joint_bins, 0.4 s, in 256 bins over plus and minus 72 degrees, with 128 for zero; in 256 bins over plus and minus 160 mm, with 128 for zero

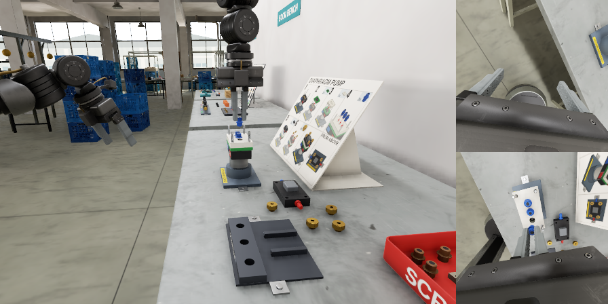R joints 87 14 -109 74 -70 3 112, 580 -147 182, -1 0 -100, 64 -77 0, 11. L joints -6 2 -16 121 0 -90 16, 427 159 111, 40 -12 -91, -3 -99 11, 110. Torso joints 911. Base. Camera -7 -512 298, 79 54 -29, 56 -83 -2

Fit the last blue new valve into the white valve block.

123 126 127 122 131 127 125 0 128 127 129 128 128 128 127 255 128 128 128 128
